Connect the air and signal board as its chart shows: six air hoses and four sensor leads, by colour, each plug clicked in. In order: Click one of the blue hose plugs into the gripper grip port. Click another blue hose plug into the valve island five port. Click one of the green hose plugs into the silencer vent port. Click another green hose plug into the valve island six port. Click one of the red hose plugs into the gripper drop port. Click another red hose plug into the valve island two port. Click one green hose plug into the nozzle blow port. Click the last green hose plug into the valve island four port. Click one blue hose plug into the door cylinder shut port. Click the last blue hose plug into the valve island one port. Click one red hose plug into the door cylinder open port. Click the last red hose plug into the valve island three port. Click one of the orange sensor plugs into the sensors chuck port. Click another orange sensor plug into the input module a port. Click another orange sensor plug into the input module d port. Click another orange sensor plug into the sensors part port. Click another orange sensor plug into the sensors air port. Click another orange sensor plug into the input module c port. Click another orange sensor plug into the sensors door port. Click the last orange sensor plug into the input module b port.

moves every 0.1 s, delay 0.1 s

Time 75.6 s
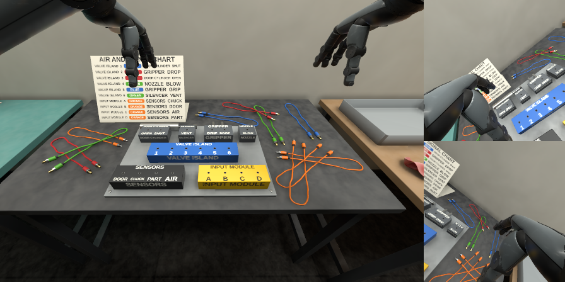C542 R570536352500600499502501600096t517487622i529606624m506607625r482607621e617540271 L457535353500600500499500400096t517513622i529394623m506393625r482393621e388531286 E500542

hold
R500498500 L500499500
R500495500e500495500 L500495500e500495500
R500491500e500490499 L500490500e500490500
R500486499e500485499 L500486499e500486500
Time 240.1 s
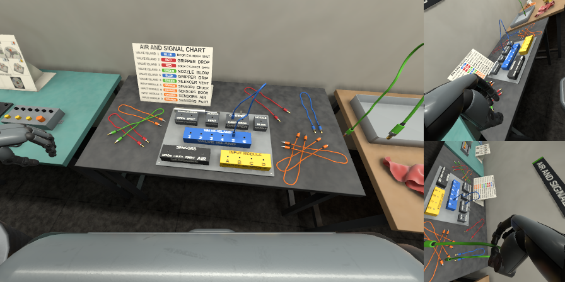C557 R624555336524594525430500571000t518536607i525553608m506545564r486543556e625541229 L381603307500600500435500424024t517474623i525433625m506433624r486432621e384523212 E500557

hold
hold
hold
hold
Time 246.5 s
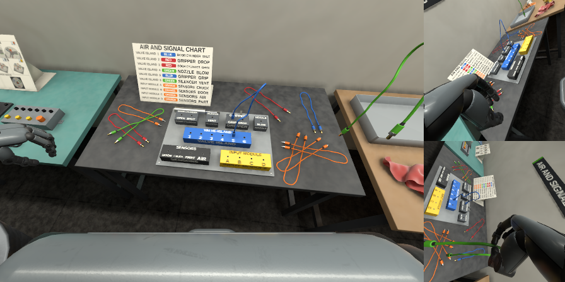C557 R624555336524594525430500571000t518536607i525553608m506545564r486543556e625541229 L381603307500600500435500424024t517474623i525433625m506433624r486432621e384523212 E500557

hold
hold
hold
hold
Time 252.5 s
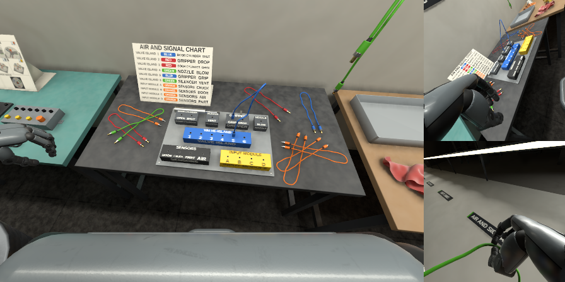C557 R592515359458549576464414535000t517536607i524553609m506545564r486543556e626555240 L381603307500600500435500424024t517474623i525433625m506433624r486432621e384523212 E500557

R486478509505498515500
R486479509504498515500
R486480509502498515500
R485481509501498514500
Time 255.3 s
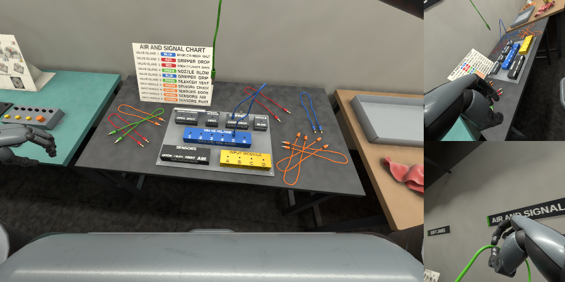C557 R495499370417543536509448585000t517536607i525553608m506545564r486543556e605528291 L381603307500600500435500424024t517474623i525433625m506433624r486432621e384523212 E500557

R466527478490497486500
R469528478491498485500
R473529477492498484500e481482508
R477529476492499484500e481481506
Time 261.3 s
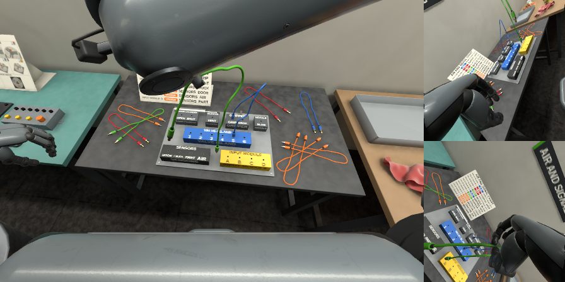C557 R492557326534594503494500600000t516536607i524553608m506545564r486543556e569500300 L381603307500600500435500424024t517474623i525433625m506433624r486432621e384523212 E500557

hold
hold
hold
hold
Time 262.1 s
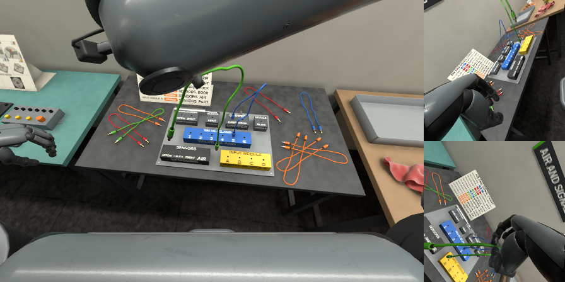C557 R492557326534594503494500600000t516536607i524553608m506545564r486543556e569500300 L381603307500600500435500424024t517474623i525433625m506433624r486432621e384523212 E500557

hold
hold
hold
hold
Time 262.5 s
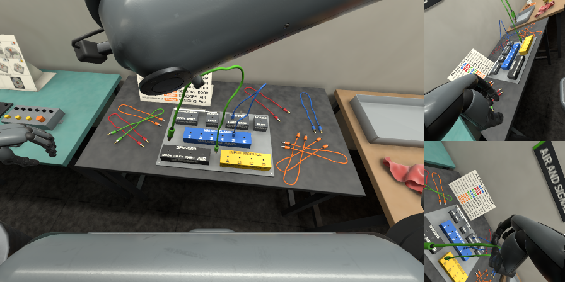C557 R492557326534594503494500600000t516536607i524553608m506545564r486543556e569500300 L381603307500600500435500424024t517474623i525433625m506433624r486432621e384523212 E500557

hold
hold
hold
hold
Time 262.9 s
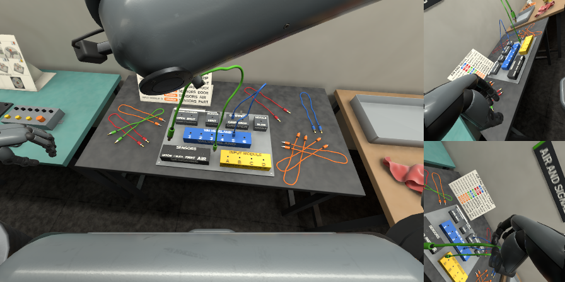C557 R492557326534594503494500600000t516536607i524553608m506545564r486543556e569500300 L381603307500600500435500424024t517474623i525433625m506433624r486432621e384523212 E500557

hold
hold
hold
hold
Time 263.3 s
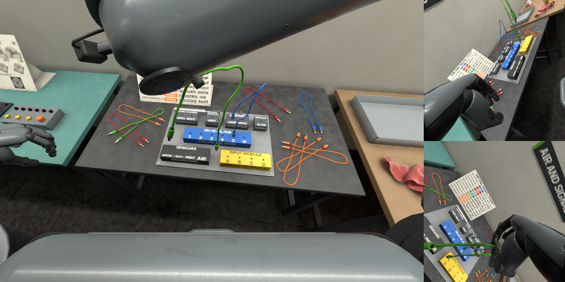C557 R492557326534594503494500600000t516536607i524553608m506545564r486543556e569500300 L381603307500600500435500424024t517474623i525433625m506433624r486432621e384523212 E500557

hold
hold
hold
hold
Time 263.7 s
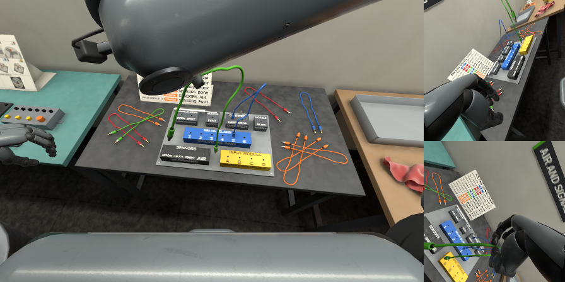C557 R492557326534594503494500600000t516536607i524553608m506545564r486543556e569500300 L381603307500600500435500424024t517474623i525433625m506433624r486432621e384523212 E500557

hold
hold
hold
hold
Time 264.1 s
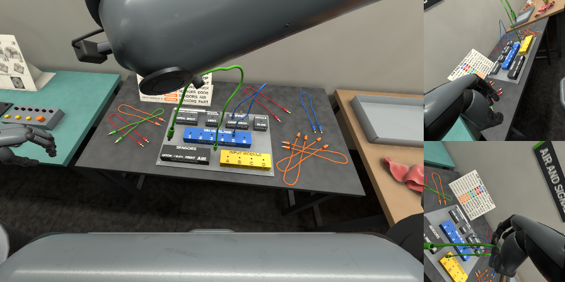C557 R492557326534594503494500600000t516536607i524553608m506545564r486543556e569500300 L381603307500600500435500424024t517474623i525433625m506433624r486432621e384523212 E500557

hold
hold
hold
hold
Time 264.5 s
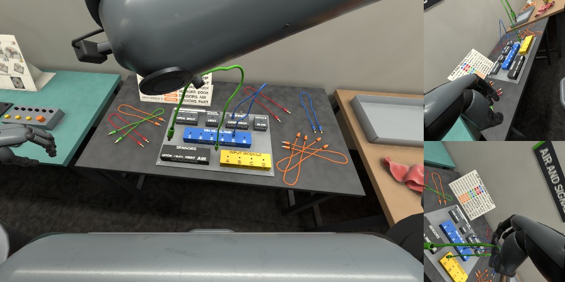C557 R492557326534594503494500600000t516536607i524553608m506545564r486543556e569500300 L381603307500600500435500424024t517474623i525433625m506433624r486432621e384523212 E500557

hold
hold
hold
hold
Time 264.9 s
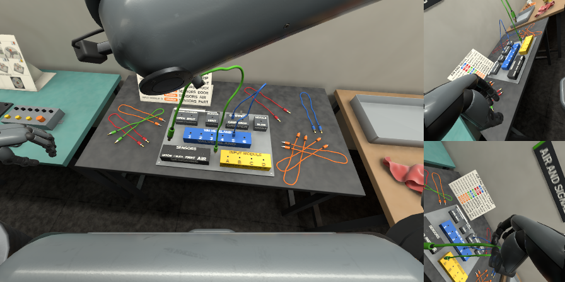C557 R492557326534594503494500600000t516536607i524553608m506545564r486543556e569500300 L381603307500600500435500424024t517474623i525433625m506433624r486432621e384523212 E500557

hold
hold
hold
hold
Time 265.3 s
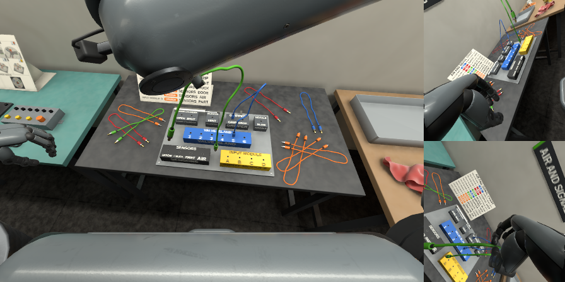C557 R492557326534594503494500600000t516536607i524553608m506545564r486543556e569500300 L381603307500600500435500424024t517474623i525433625m506433624r486432621e384523212 E500557

hold
hold
hold
hold
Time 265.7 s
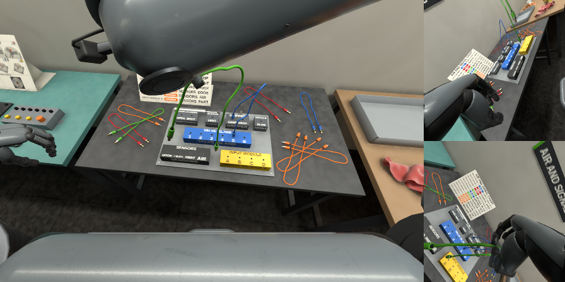C557 R492557326534594503494500600000t516536607i524553608m506545564r486543556e569500300 L381603307500600500435500424024t517474623i525433625m506433624r486432621e384523212 E500557

hold
hold
hold
R492502496500501500500
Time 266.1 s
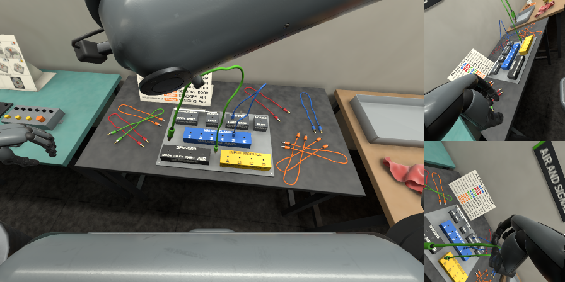C557 R492557326534594503494500600000t516536607i524553608m506545564r486543556e569500300 L381603307500600500435500424024t517474623i525433625m506433624r486432621e384523212 E500557

R483504491500502500500 L502500503500501500500
R480506490500502500500 L511504517503506502500
R482508492500502500500 L520508533505510504500
R487510495500502500500 L525509543506512505500
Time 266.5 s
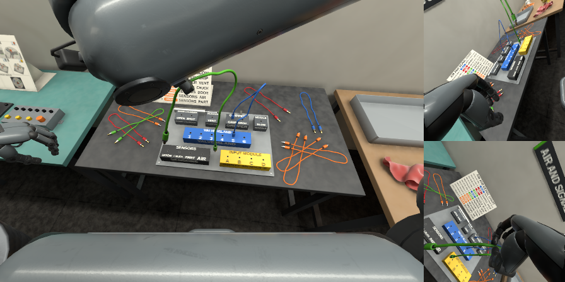C557 R487559324534594502496500600000t516536607i524553608m506545564r486543556e562500301 L383604310499600501432500426024t517474623i525433625m506433624r486432621e382524214 E500557

R492513496 L525508547506513505500
R489516494500502500500 L525508548507513505500
R483519490500502500500 L526508545508513504500
R480519489500502500500 L528511538508513504500
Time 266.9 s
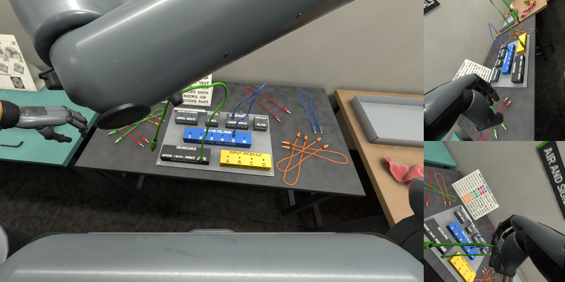C557 R481565321535594501499500600000t516536607i524553608m506545564r486543556e555501303 L393608329493599511420501440024t517474623i525433625m506433624r486432621e375525232 E500557

R482519490500502501500e477504501 L533514531508513504500
R488520495 L541517524508513503500
R494519501500501500500 L546518518508513503500
R498517506 L549520515508513502500
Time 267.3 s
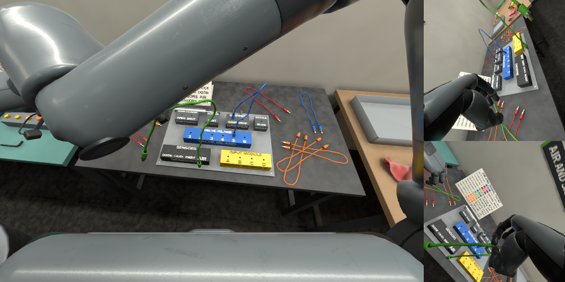C557 R474573317535594500501500600000t516536607i524553608m506545564r486543556e546503304 L408614344491597523409502458024t517474623i525433625m506433624r486432621e374527249 E500557

R500515508 L549521514509513502500
R501514510 L548521512509513501500e504509533
R501513511 L547521509508513501500e506510534
R501510513 L547522506508513501500e507511532
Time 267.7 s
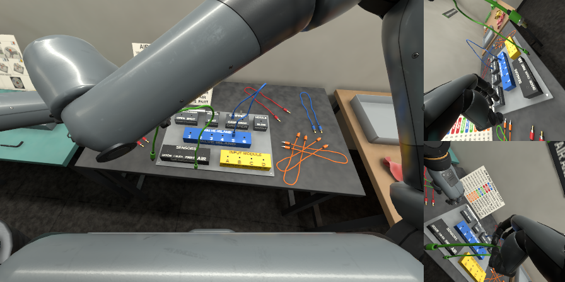C557 R473580320535594499502500600000t516536607i524553608m506545564r486543556e543506306 L429623351494593536403503476024t517474623i525433625m506433624r486432621e374531264 E500557

R502506516 L548523502509513500500e508515530
R503503517 L549522499509513499500e508524527
R502501516 L549522495508513499500e504538518
R501500514e502501501 L543520488508513499500e500542507
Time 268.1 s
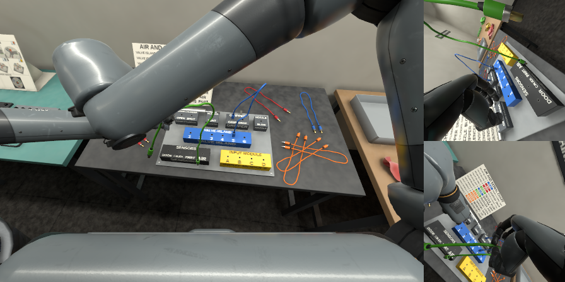C557 R474584327535594499502500600000t516536607i524553608m506545564r486543556e544509307 L450632354501588548400503496024t517474623i525433625m506433624r486432621e378538277 E500557

R501500512 L534518480508513498500e498540496
R501499510 L525514467509513497500e494531485
R501500509 L519512456509513497500e491525476
R501499508 L515509452508513497500
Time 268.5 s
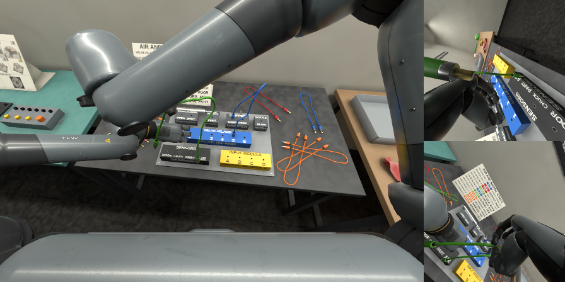C557 R475584333535594499502500600000t516536607i524553608m506545564r486543556e545509308 L466640345513582556401504516024t517474623i525433625m506433624r486432621e378555277 E500557

R501500506 L513509454507512497500
L512509466506510498500
L511508479505508498500
L507504491
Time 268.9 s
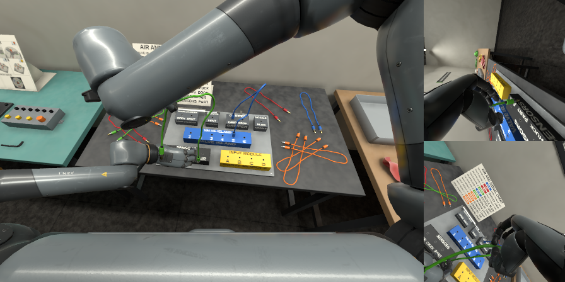C557 R475584336535594499502500600000t516536607i524553608m506545564r486543556e545510309 L472644327526575561406505534024t517474623i525433625m506433624r486432621e374562267 E500557

hold
hold
hold
hold
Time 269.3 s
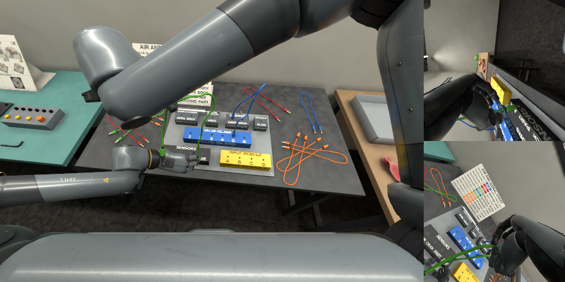C557 R475584336535594499502500600000t516536607i524553608m506545564r486543556e545510308 L474645324529573562408505538024t517474623i525433625m506433624r486432621e374564266 E500557

hold
hold
L506507503498501502500
L512514507495501504500
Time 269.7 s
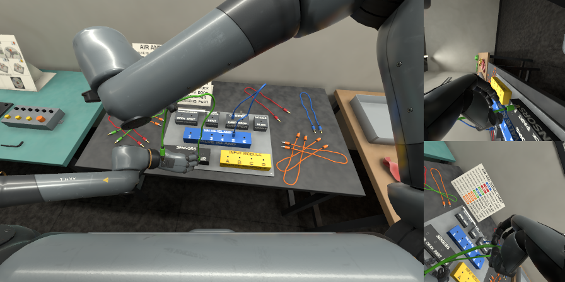C557 R475584336535594500502500600000t516536607i524553608m506545564r486543556e545510308 L474646325529573561408505538024t517474623i525433625m506433624r486432621e374564266 E500557

L514517509494500505500
R501500501 L513517509494500505500
L511513506496500504500
L508509504497500503500
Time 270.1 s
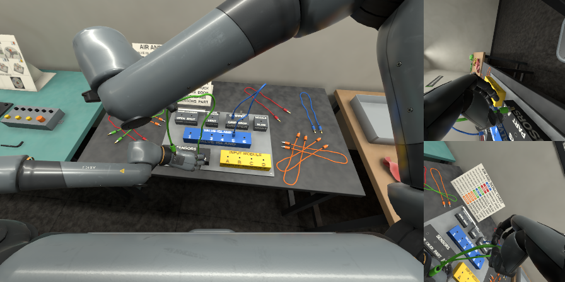C557 R475584336535594499502500600000t516536607i524553608m506545564r486543556e545510308 L479653328524580555408502538024t517474623i525433625m506433624r486432621e380567277 E500557

L504505502
hold
hold
hold
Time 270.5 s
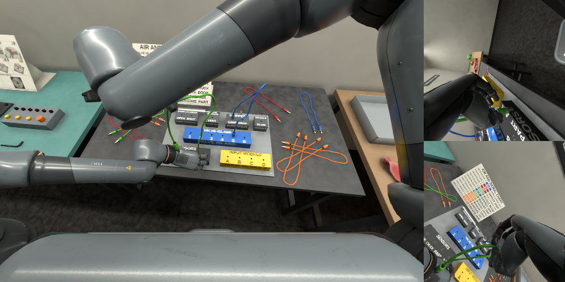C557 R475584336535594500502500600000t516536607i524553608m506545564r486543556e545510308 L481655329523581553408501538024t517474623i525433625m506433624r486432621e382568281 E500557

hold
L502503502499500501500
L504507505499500502500
L505509507499500503500
L504509507498500503500
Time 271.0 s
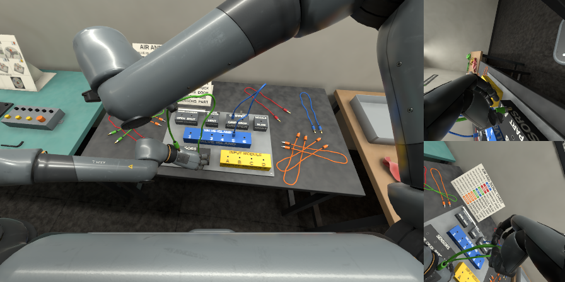C557 R475584336535594500502500600000t516536607i524553608m506545564r486543556e546510308 L482657330521582553408500538024t517474623i525433625m506433624r486432621e384568283 E500557

L503507506
L502505504499500501500
hold
hold
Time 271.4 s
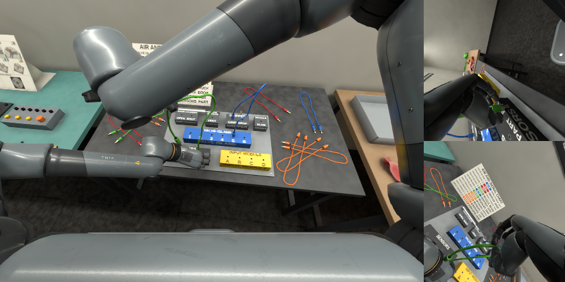C557 R475584336535594499502500600000t516536607i524553608m506545564r486543556e545510308 L483660332519584551408498538024t517474623i525433625m506433624r486432621e387569287 E500557

L500500499
hold
Lt500497500i500503500m500502500r500503500
Lt500495500i499506500m500504500r500505500
